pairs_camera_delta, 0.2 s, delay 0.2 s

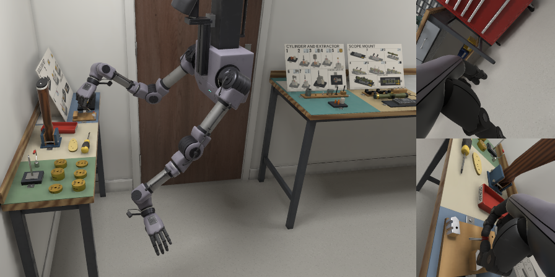R -653 -159 1956, -29 84 45, -25 39 -89, 0, tips 16 35 108, 22 54 110, 5 44 67, -12 41 60, -27 39 55. L -227 477 1631, 26 91 32, -34 -22 91, 96, tips 15 12 123, 26 -105 124, 5 -106 125, -16 -106 122, -40 -102 103. Base. Camera 1655, 6 -88 -47

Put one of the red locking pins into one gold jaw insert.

R: position x=-33 y=-43 z=+48 rotation rx=-2.1 ry=-17.7 rz=+21.7 thumb thumb_x=+0 thumb_y=+2 thumb_z=-1 index index_x=+0 index_y=-2 index_z=-1 middle middle_x=+0 middle_y=+0 middle_z=-1 ring ring_x=+0 ring_y=+0 ring_z=+0 little little_x=+0 little_y=+0 little_z=-1 | L: position x=+1 y=+0 z=+0 thumb thumb_x=+0 thumb_y=+0 thumb_z=+0
